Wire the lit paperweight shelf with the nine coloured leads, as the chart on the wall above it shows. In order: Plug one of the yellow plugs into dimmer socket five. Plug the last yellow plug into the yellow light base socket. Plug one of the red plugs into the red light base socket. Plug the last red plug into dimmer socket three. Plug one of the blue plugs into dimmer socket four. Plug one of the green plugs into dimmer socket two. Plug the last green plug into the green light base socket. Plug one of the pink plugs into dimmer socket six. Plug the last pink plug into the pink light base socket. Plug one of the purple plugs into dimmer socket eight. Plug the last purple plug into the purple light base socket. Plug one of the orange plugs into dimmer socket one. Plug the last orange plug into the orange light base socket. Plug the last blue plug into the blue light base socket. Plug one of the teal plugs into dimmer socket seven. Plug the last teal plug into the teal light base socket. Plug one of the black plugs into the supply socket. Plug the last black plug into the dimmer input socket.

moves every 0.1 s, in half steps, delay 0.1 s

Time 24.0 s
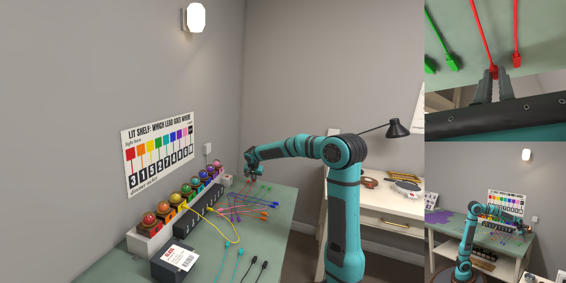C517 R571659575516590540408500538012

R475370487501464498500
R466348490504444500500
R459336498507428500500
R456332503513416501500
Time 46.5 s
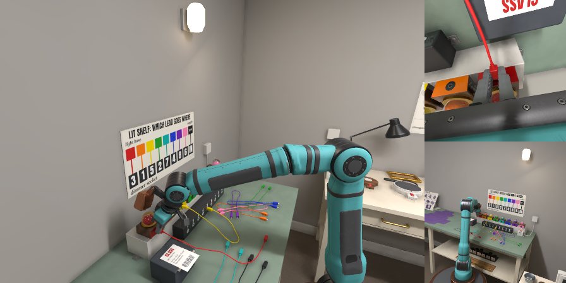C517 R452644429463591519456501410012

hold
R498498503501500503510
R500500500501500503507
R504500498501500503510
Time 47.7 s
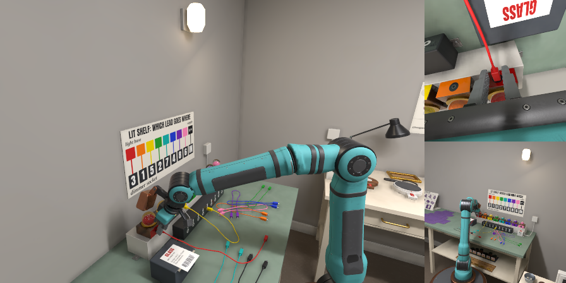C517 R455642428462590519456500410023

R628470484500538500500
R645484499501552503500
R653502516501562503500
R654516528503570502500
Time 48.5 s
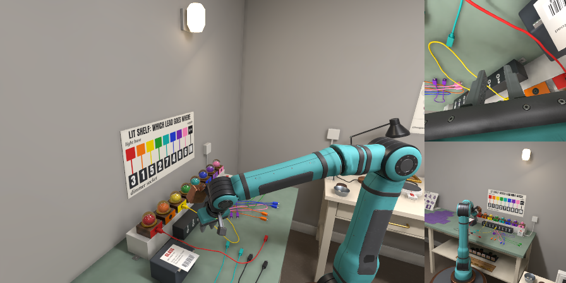C517 R504643432481589542408499460030

R654528540503584499500
R654530540504582498500
R653530539504578498500
R651530538504574498500
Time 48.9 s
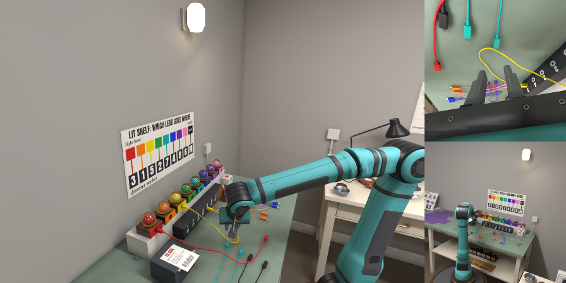C517 R529648439502588547400499506030

R647528536504564498500
R638528532502554497500
R620528528502540497500
R598528524501528498500
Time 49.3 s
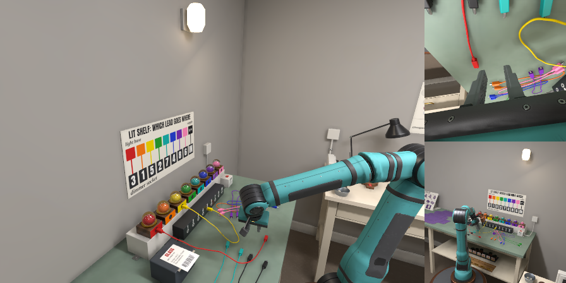C517 R549652444516588545407499535030

R568530516501516498500
R541528509
R519518503
R509510501
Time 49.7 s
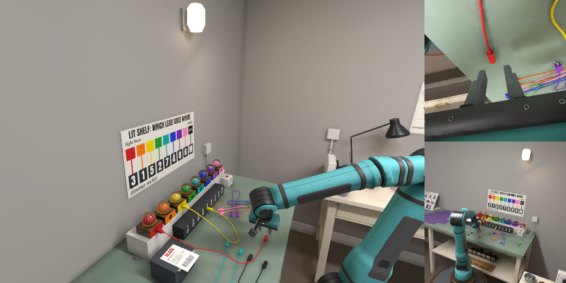C517 R560657447521587544410499544030

hold
hold
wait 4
R499498497
hold
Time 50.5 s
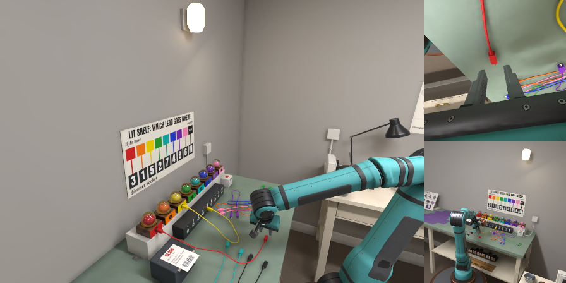C517 R560658447521587544410500544030

hold
hold
R504512505500502500500
R507528507497504501500
R508542510497506501500
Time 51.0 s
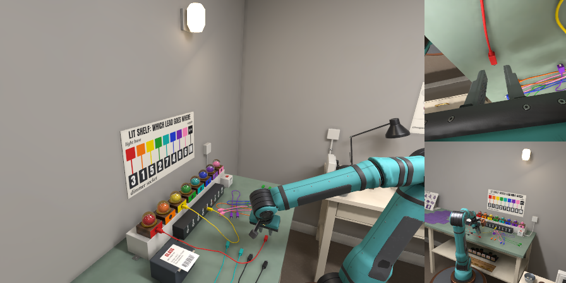C517 R560658447521587544410500544030

R507546507
R505540503
R504528500
R503516499
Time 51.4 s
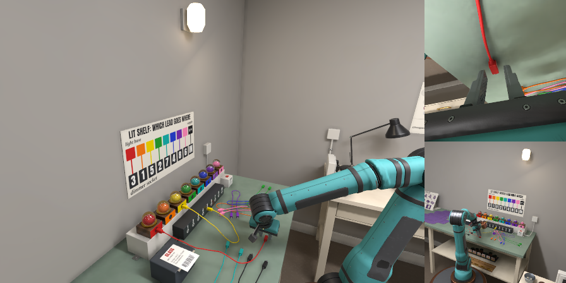C517 R561666448522588542412500547030

hold
hold
R501500498500500500470
hold
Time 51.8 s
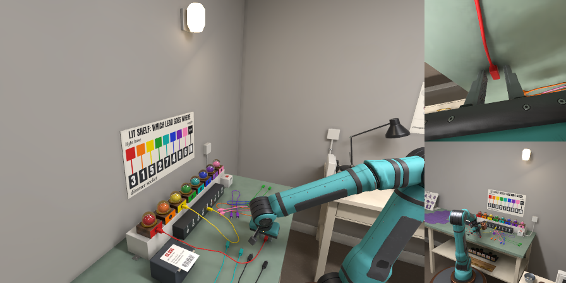C517 R561668449522588542412500547030

hold
hold
hold
hold
R500476500
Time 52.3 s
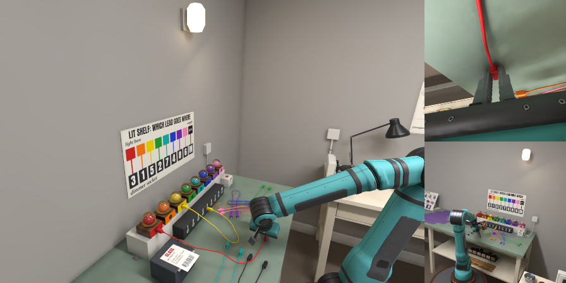C517 R561668448522588542412500547012

R497452501500498500500
R494414501500486500500
R489388503500472500500
R470372507502454501500
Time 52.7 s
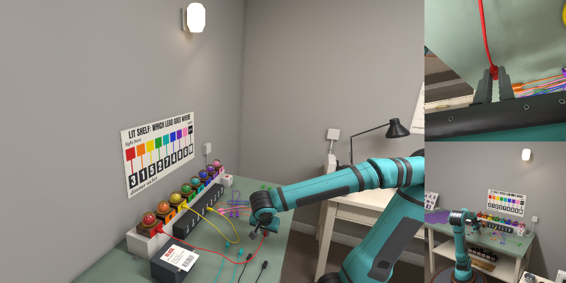C517 R561659449521588543410500543012

R445374515502438501500
R410400526502426501500
R382432534502418501500
R362464539503412499500
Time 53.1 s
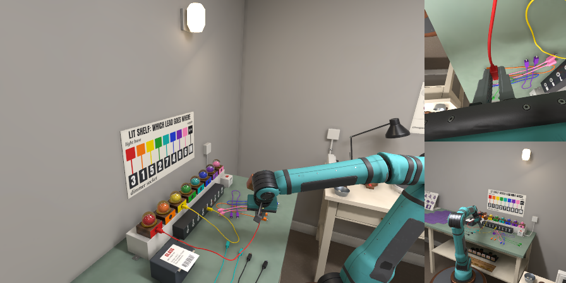C517 R551640452505588547400500509012

R354484541503406502500
R352498544503404502500
R352508544502404504500
R356528544502408504500
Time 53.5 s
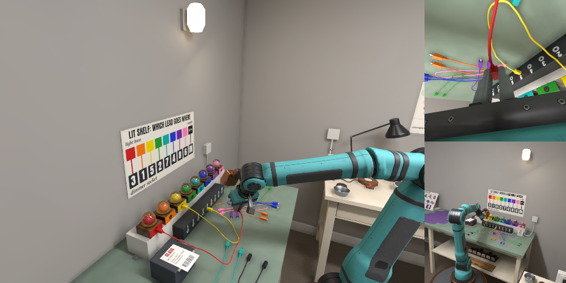C517 R527638458481588544409501458012

R366550544501414506500
R385574541500424504500
R405592539501434503500
R426594531501450503500
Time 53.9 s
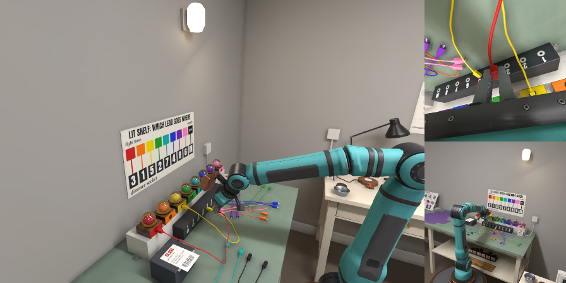C517 R503649466461588528443501418012

R445588527501464503500
R462568519
R475550513
R487528506
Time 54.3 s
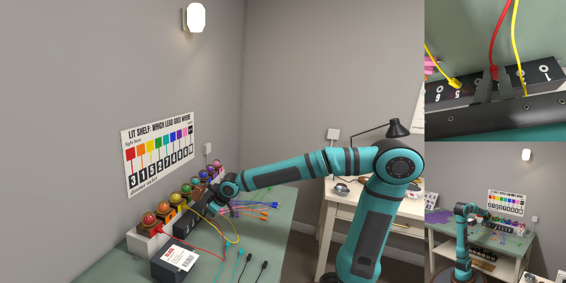C517 R496660469456587522456500410012

hold
hold
hold
hold
R495500504
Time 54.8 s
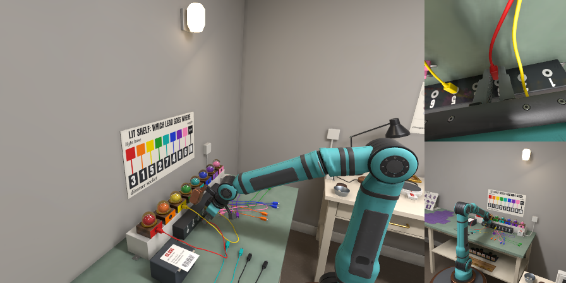C517 R494663470456587522456500410012

R489498507
R485498509
R485498509
R485498509
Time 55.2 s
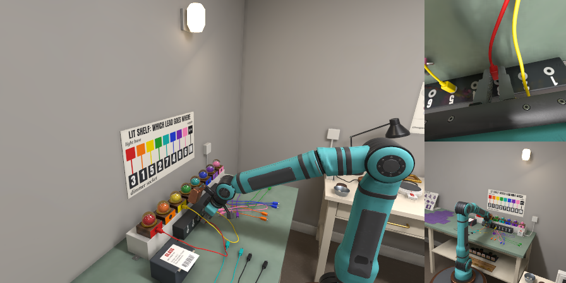C517 R492663471456587522456500410012

R485498509
R482498510
R482498510
R485500509
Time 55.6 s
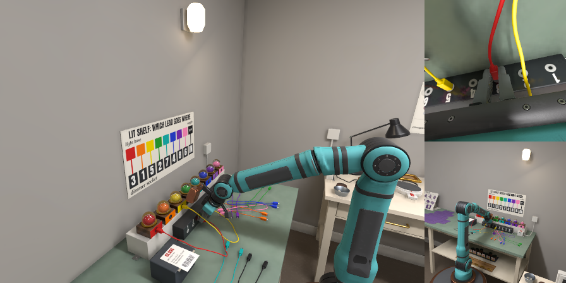C517 R490663472457588521457500410012

hold
hold
hold
R497498501501500503510
R501498498501500503511
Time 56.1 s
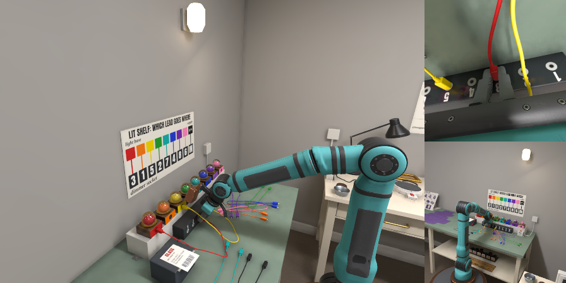C517 R489663473457588521457500410012

hold
R508492495
R514476492
R525456494500504500500
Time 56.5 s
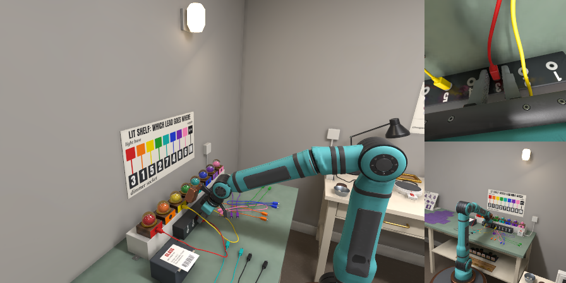C517 R489663473456587521457500410023

R552434500500522500500
R582422512500544500507
R607434529500570500500
R621454545500586500500
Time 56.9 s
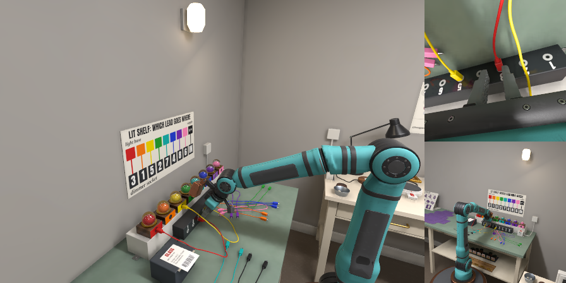C517 R496654472458587525448500415030

R621478555501596498500
R619490558501598498500
R611496556503600499500
R606496553503600499500
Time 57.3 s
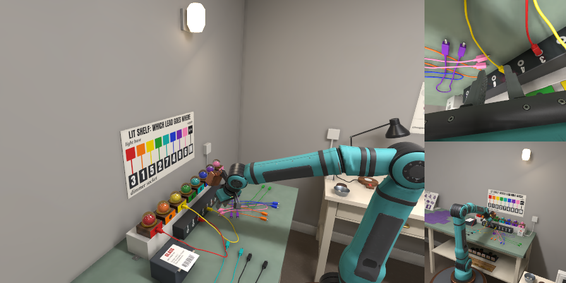C517 R518649482479588543410499457030

R603498550501600498500
R600498551501600498500
R598498550501600498500
R598498547502600497500
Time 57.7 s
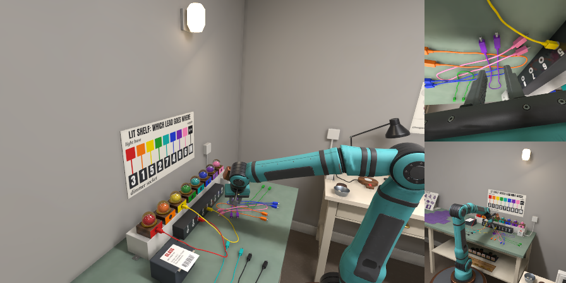C517 R534649490505588548401499512030

R598498547500602496500
R598498547499602497500
R601498549499600497500
R604498549499600497500
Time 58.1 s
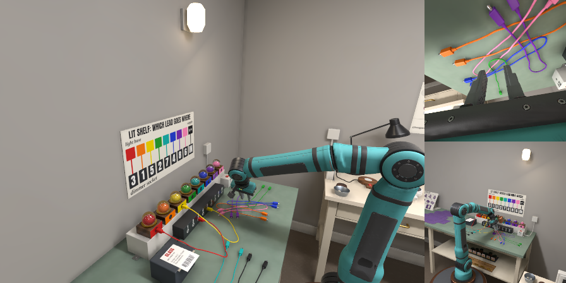C517 R548649497527588539419499559030

R609498552499600497500
R614498555499600497500
R621502559499596497500
R624510559499590497500
